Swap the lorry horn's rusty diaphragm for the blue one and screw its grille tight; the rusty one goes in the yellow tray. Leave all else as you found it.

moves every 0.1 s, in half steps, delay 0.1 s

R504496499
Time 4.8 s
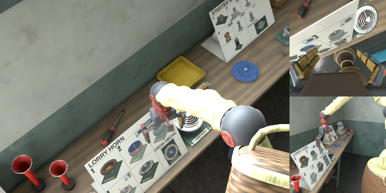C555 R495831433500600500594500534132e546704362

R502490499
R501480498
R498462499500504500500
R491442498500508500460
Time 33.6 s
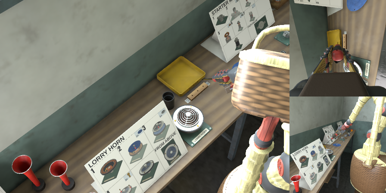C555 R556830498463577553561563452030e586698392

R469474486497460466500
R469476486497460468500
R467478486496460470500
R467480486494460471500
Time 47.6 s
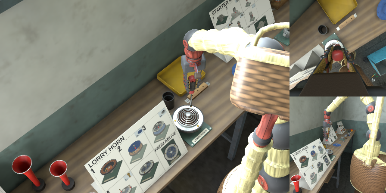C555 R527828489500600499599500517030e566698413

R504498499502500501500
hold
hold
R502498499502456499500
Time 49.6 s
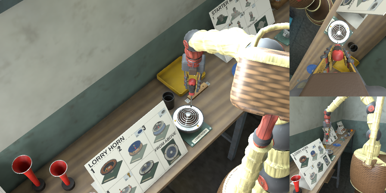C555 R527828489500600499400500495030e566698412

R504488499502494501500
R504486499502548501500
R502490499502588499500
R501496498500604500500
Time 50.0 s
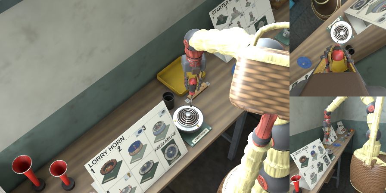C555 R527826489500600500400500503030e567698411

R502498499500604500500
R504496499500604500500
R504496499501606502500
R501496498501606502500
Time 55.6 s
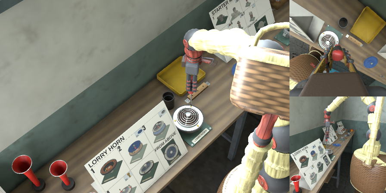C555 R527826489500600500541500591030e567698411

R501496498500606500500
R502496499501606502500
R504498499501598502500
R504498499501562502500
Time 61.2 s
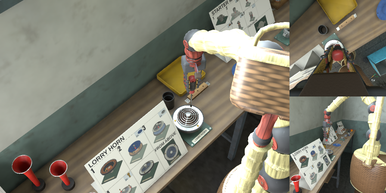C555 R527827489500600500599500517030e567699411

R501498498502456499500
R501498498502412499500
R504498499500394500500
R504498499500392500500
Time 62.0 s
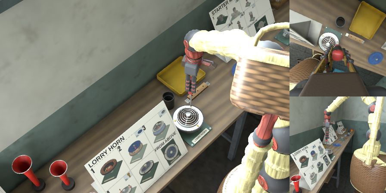C555 R527827489499600500527500596030e567699411

R504498499502392499500
R504500499502392499500
R504500499502392499500
R502500499502392499500
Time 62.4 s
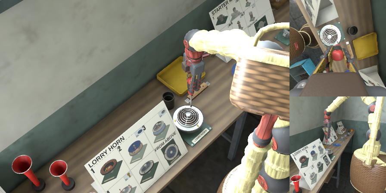C555 R527827489499600500441500581030e567700411

R504500499502392499500
R503500497504392499500
R503500497504392499500
R504498499502402499500
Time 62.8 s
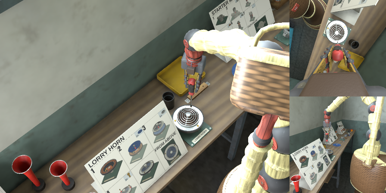C555 R527827489500600499403500524030e567700411

R502494501502444499500
R502488499502494499500
R504486499502548499500
R504490499502586501500
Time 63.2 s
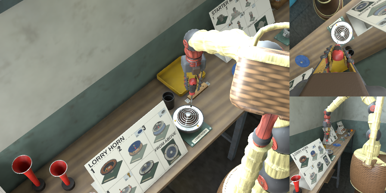C555 R527827489500600499402500482030e567700411

R503496497501602502500
R501496498500604500500
R502496499500606500500
R502498499500606500500
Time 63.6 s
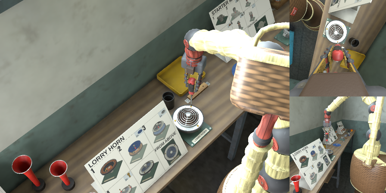C555 R527826489500600500418500558030e567699410

R504496499500606500500
R504496499500604500500
R504496499501604502500
R503496497501606502500
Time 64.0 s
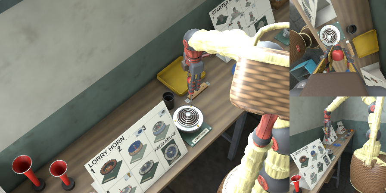C555 R527826489501600500483500599030e567699410

R503496497499606502500
R502496499498606501500
R502498499500606500500
R502496499500606500500
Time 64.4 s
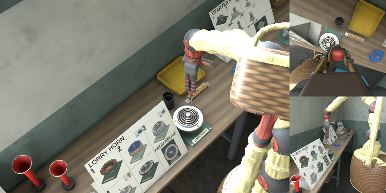C555 R527826489500600500550500586030e567699410

R503496497501606502500
R504496499501598502500
R504496499501562502500
R502496499500522500500
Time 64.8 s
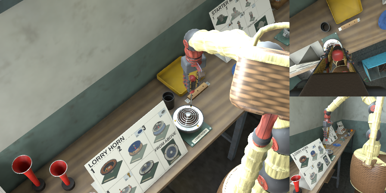C555 R527826489500600500598500521030e567699410

hold
R501496498500500500500
R504496499
R504502499
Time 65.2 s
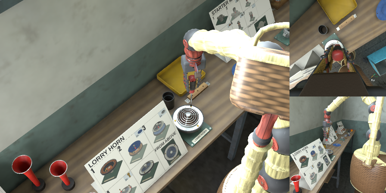C555 R526826489500600500598500517030e567699410

R504506499
hold
hold
R501498498500456500500
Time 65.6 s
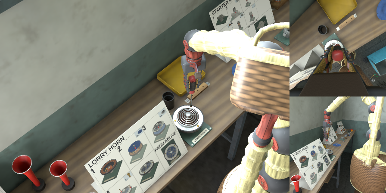C555 R527827489500600500598500517030e567700411

R501498498500412500500
R503498497500394500500
R504498499500392500500
R504498499500392500500
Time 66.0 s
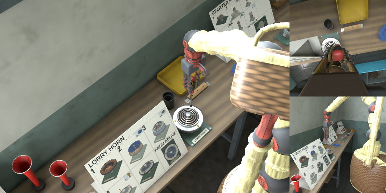C555 R527827489500600500570500571030e567700411

R502498499500394500500
R502498499500394500500
R502498499501392498500
R503498497502392499500
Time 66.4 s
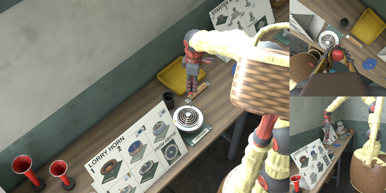C555 R527827489500600500498500600030e567700411

R503498497502392499500
R504500499502392499500
R504500499501392498500
R502500499501392498500
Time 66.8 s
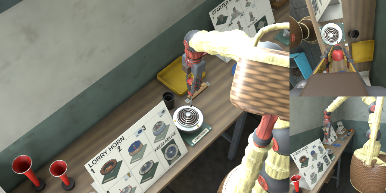C555 R527827488499600500426500568030e567700411

R504500499502392499500
R504500499502394499500
R504498499502402499500
R502494499502442499500
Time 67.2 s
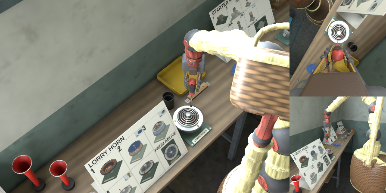C555 R527827488500600500400500495030e567700411

R502488499502494499500
R502486499502548499500
R504490499502586501500
R504496499501602502500
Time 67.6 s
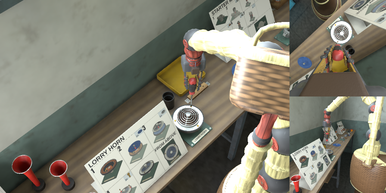C555 R526826489500600500400500503030e568699410

R504496499498606501500
R502498499498606501500
R502498499500606500500
R502496499500604500500
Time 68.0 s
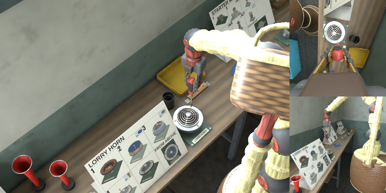C555 R527826489500600500425500566030e567700410

R503494497500604500500
R504496499501606502500
R504498499501606502500
R504496499498606501500
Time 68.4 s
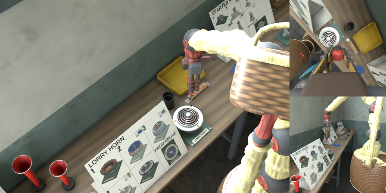C555 R527826489500600500493500600030e567700410

R502496499498606501500
R502496499500606500500
R503498497500606500500
R503496497501606502500
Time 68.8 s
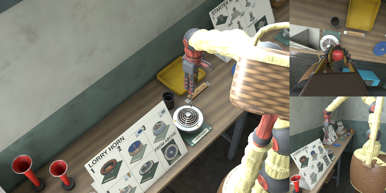C555 R527826489500600500573500568030e567700410

R503496497501598502500
R504496499500562500500
hold
hold
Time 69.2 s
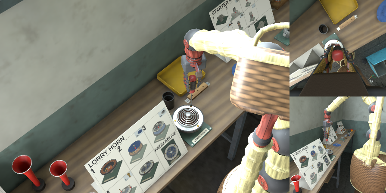C555 R527826489500600500598500517030e567700410

Re493488512
hold
hold
R501502498500502500500
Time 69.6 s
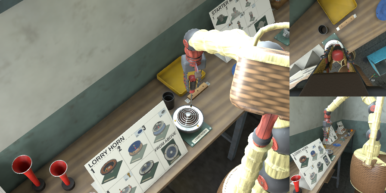C555 R527826489500600500598500518030e567699410

R501506498
hold
R504500499
R504498499
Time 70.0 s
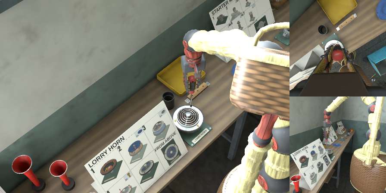C555 R526827489500600500599500517030e567700411

Re495492512
hold
hold
R502498499500454500500
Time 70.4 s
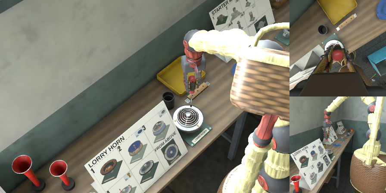C555 R527827489500600500599500517030e567699411

R503498497500410500500
R503498497500394500500
R503498497500394500500
R504498499500392500500
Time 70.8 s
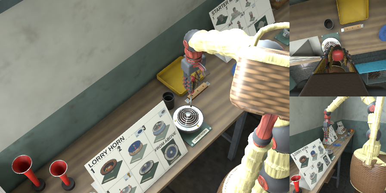C555 R527827489500600500577500564030e567699411

R502498499500392500500
R502498499501394498500
R502498499502392499500
R504498499502392499500
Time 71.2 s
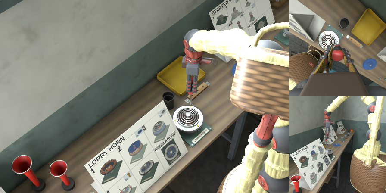C555 R526827489500600500498500600030e567699411

R504498499502392499500
R504500499502392499500
R502500499502394499500
R502500499502394499500
